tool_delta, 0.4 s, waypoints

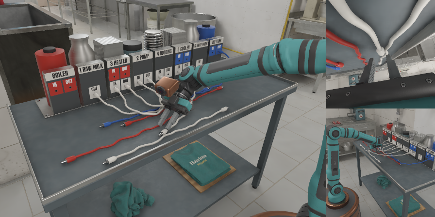R 15 531 773, -49 61 -62, 78 0 -62, 28. Camera 568, 1 51 86, 100 -2 0

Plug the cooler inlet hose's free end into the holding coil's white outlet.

R508492508500500500500
